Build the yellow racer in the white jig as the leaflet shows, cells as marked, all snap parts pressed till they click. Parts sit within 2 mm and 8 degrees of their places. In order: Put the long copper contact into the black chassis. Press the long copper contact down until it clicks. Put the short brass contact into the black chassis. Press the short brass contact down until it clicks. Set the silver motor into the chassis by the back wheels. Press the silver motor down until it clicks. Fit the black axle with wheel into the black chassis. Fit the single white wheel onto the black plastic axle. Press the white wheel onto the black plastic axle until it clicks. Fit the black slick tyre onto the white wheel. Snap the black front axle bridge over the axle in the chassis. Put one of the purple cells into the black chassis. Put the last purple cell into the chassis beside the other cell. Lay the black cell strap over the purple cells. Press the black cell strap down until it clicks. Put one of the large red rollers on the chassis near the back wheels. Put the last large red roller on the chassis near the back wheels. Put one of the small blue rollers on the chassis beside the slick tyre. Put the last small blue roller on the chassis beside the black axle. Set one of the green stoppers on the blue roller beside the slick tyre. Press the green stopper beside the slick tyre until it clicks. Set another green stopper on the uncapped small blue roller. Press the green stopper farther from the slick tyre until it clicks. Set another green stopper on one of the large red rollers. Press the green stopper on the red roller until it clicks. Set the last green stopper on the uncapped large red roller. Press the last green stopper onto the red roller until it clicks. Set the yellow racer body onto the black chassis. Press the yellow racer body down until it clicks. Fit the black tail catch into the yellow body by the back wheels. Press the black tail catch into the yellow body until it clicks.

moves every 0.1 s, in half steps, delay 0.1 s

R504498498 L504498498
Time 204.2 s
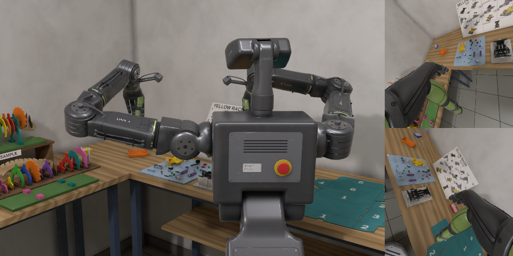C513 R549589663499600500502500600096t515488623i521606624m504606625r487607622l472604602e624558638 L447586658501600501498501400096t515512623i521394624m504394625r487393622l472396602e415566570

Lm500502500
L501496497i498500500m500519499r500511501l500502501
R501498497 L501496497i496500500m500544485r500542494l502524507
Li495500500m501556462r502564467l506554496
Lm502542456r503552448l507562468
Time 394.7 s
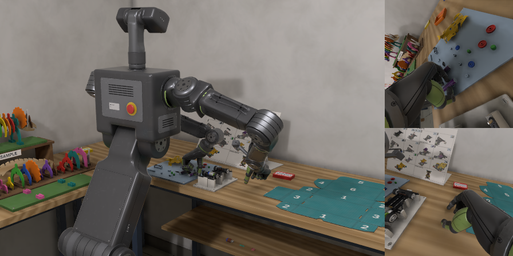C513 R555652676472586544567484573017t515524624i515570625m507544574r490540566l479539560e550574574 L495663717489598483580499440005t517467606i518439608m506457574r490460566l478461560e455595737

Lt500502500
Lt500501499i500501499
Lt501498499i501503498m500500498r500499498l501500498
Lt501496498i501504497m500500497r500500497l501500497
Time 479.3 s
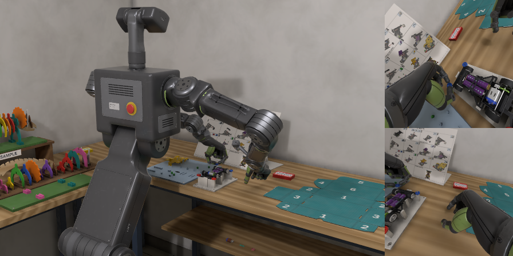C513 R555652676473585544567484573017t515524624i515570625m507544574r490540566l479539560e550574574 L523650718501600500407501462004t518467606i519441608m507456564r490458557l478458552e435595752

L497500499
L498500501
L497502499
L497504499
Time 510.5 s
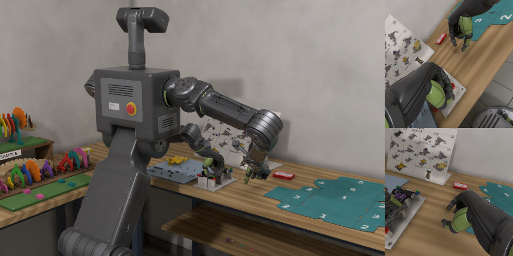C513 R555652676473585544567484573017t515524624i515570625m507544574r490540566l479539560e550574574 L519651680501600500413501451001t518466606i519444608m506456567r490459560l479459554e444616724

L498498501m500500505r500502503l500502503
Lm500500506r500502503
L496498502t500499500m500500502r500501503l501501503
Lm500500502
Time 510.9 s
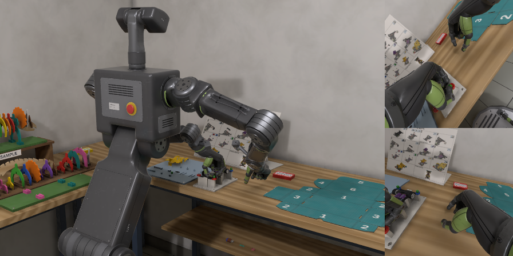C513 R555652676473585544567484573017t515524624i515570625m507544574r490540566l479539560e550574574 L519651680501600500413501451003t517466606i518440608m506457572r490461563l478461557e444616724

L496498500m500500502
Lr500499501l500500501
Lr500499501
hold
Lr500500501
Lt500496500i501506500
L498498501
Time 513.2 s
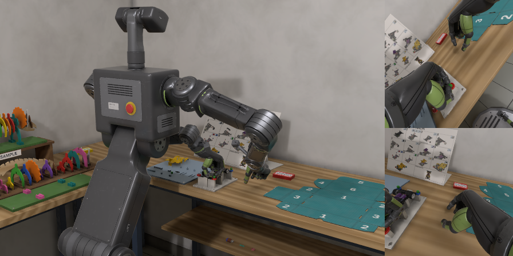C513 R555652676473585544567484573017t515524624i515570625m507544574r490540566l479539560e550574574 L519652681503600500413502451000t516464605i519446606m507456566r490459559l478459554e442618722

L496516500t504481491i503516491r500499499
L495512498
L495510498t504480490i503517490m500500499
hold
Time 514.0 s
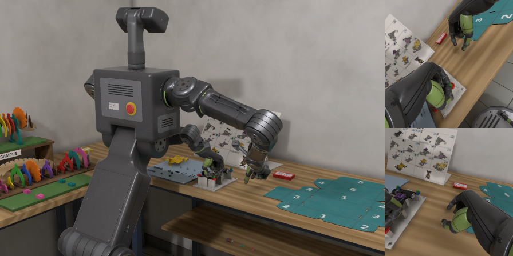C513 R555652676473585544567484573017t515524624i515570625m507544574r490540566l479539560e550574574 L519652681502600500413502451000t516464606i519446607m507456564r490458557l479458552e442619722

L496506500t501498499i501503499m500500501l500501500
L496504500t500502500i500499500m500500501
L496502500t500504501i500496500
L496498500t500505501i499495500
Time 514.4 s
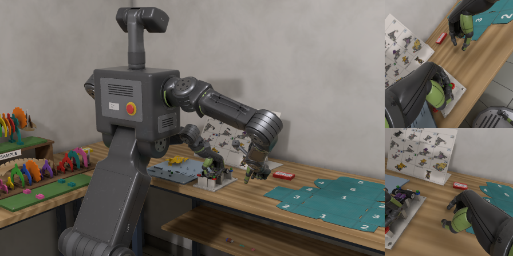C513 R555652676473585544567484573017t515524624i515570625m507544574r490540566l479539560e550574574 L519652681502600500413501451000t516464605i519446607m507456565r490458557l478459552e442619722

L496488500t500504500
L489480508t500501499i499496500m500501503r500501502l500500502
L469478527t501500500m500501506r500503504l500501503
L447484550i499497501m500500506r500501506e457496547
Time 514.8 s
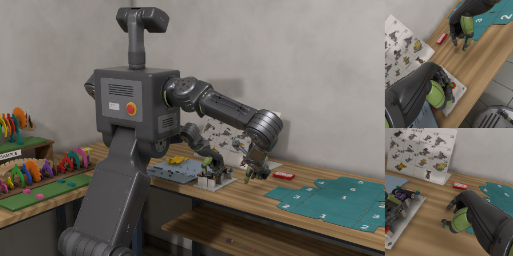C513 R555652676473585544567484573017t515524624i515570625m507544574r490540566l479539560e550574574 L518650681501600500413501451006t516469606i518440607m507456565r490458557l478459552e441618723

L428492569m500500506l501502503e432494563
L419502579m500500502r500501503l501502503e412494564
L414514581m500500502r500500502l501501503e397490561
L413520580t501500500m500500502r500500502e389482556
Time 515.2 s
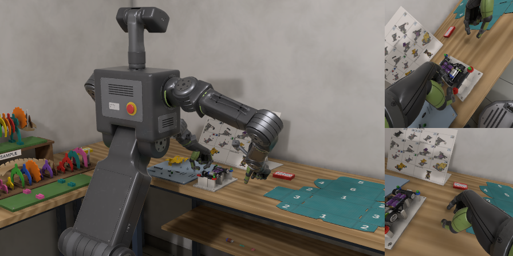C513 R555652676473585544567484573017t515524624i515570625m507544574r490540566l479539560e550574574 L504648695502600500413501451007t517469606i518437608m507457572r490460563l479461556e426618736

L415524579r500500502e387474548
L418526577l500500501e385468540
L417526578498498501500r500500501l500500501e385460531
L426526570e398458520
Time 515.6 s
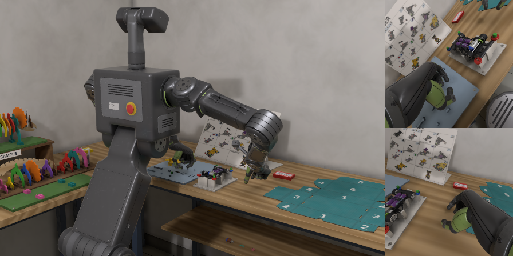C513 R555652676473585544567484573017t515524624i515570625m507544574r490540566l479539560e550574574 L485654713501600500413501451007t518469606i518437608m507457574r490460566l479462558e401612747

L445528554501500502500l500499501e424466510
L465522532
L482512514
hold
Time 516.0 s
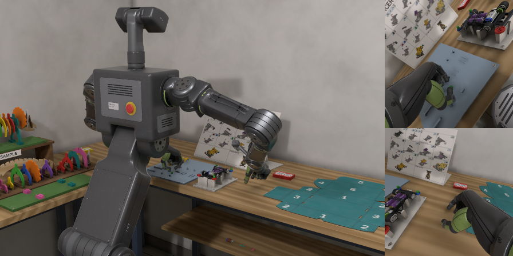C513 R555652676473586544567484573017t515524624i515570625m507544574r490540566l479539560e550574574 L473659725501600499413500451007t518469606i518437608m507457574r490460566l478461559e384605750

hold
hold
hold
L503508501499500498500
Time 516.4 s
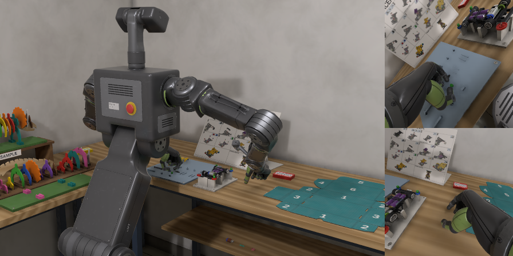C513 R555652676473585544567484573017t515524624i515570625m507544574r490540566l479539560e550574574 L473660725500600499413500450007t518469606i518437608m507457574r490460566l478461560e383605750

L504518500500500496500
L502512499
hold
hold
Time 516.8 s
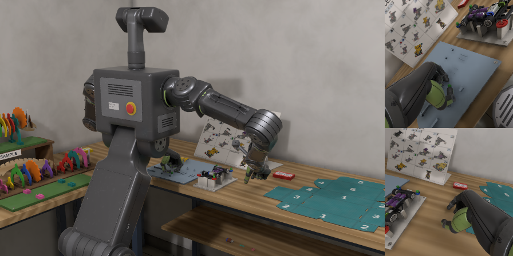C513 R555652676473585544567484573017t515524624i515570625m507544574r490540566l479539560e550574574 L474662725502600499413502450007t518469606i518437608m507457574r490460566l478461560e383606749

hold
hold
hold
L501498502
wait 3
Lt500495500i501505500
hold
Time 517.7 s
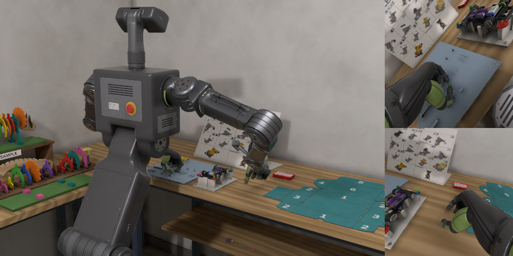C513 R555652676473585544567484573017t515524624i515570625m507544574r490540566l479539560e550574574 L474662725502600499413502450007t518468606i518437608m507457574r490460566l478461560e383606749

Li501505500
Li501505500
Li501505500
Lt500504500i500505499
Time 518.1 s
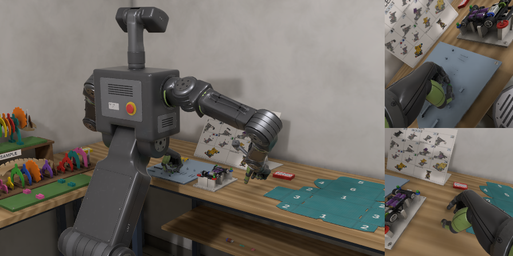C513 R555652676473585544567484573017t515524624i515570625m507544574r490540566l479539560e550574574 L474662725502600499413502450000t518464606i519444608m507457574r490460566l478461560e383606749

Lt500502499i500501499
Lt500498498i500502498m500500498r500500498l501500499
Lt501494498i501504498m500500497r500500497l501500497
Lm500500497
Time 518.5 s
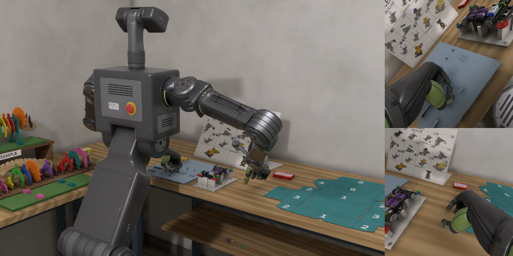C513 R555652676473585544567484573017t515524624i515570625m507544574r490540566l479539560e550574574 L474662725502600499413502450000t518465606i519446608m507457573r490460565l479461559e383606749

Lt500495498m500500497r500500497
Li501505497m500500497r500500497l501500498
Lm500500497l501500498
Lm500500497r500500497l500500498
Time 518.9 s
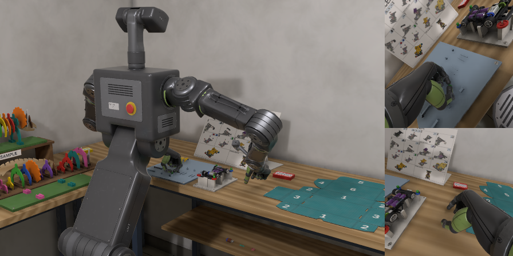C513 R555652676473585544567484573017t515524624i515570625m507544574r490540566l479539560e550574574 L474662725502600499413502450000t518465606i520446608m507457569r490460562l479461556e383606749

Lm500500497l500500498
L497494499
L499484498m500500497r500499497l500499498
L511476487
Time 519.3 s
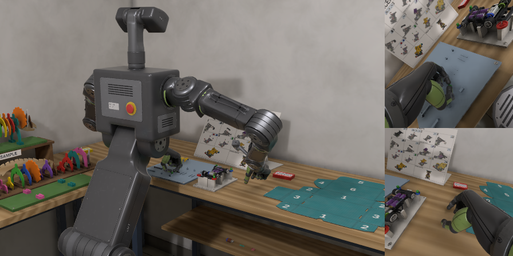C513 R555652676473585544567484573017t515524624i515570625m507544574r490540566l479539560e550574574 L474661725502600499413502450000t517465606i520446608m507456566r490460559l479461554e383606749

L530472466500504500500
L548472445500506500500m500499498r500499499l500499499e572526496
L561470432501506502500e595532488
L570470423501508502500e608534477
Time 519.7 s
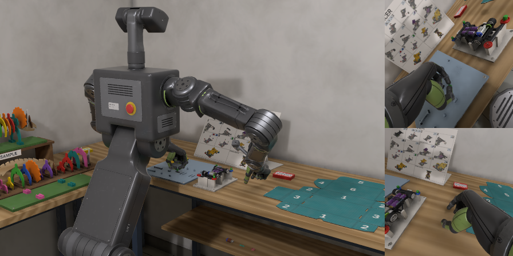C513 R555652676473586544567484573017t515524624i515570625m507544574r490540566l479539560e550574574 L482656716502600499412502453000t517465606i520446608m507456563r490459557l478459552e392609749

L574470418500510500500t501495498r499499499l500499499e612530468
L569472421500508500500e606524465
L559474431500506500500e591516463
L546484446499506498500e568510466
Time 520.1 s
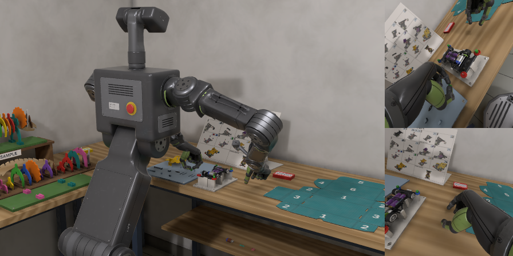C513 R555652676473585544567484573017t515524624i515570625m507544574r490540566l479539560e550574574 L497649699501600500409501459000t518465606i520446608m507455563r490458556l478458551e416615742

L531498464e542506476
L515506481500502500500e521504484
hold
L499498498
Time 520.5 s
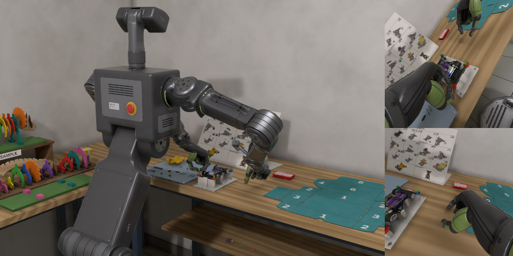C513 R555652676473585544567484573017t515524624i515570625m507544574r490540566l479539560e550574574 L504649692501600500408501461000t518465606i520446608m507455563r490458556l478458551e426617736

hold
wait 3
L497500499
hold
L497502499
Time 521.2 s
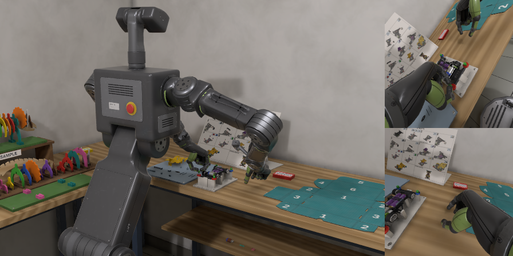C513 R555652676473585544567484573017t515524624i515570625m507544574r490540566l479539560e550574574 L504649692502600500408501461000t518465606i520446608m507455563r490458556l478458551e426617736

L498502501
L498502501
L498502501
L497502499
